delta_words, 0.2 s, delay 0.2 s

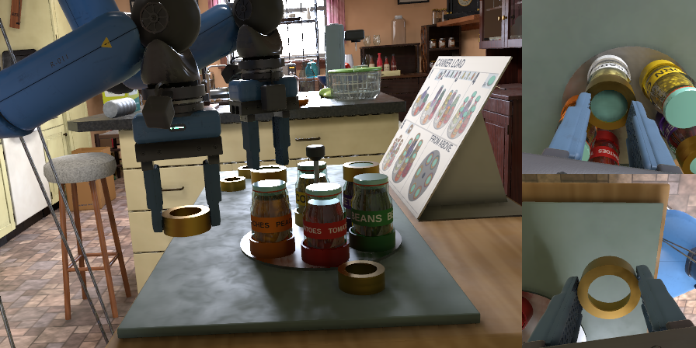R -100 176 625, 0 100 0, -99 0 -15, 55. L 0 154 846, 0 100 0, 91 0 41, 38. Base. Camera 290, -1 20 98, 100 7 0

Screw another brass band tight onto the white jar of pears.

R right 15 up 28 away 7 tipnear 2 ccw 47 tipright 3 close 10 L away 1 ccw 52 B500500500
